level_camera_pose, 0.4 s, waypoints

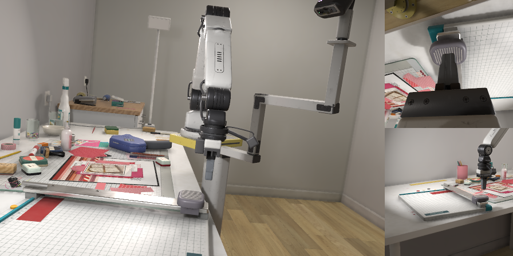R 65 216 809, 0 100 0, -4 0 -100, 0. Camera 1209, 1 13 99, 99 -11 0
R516554452500600500496500400000

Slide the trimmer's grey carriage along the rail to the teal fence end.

R519563452500600500496500400000
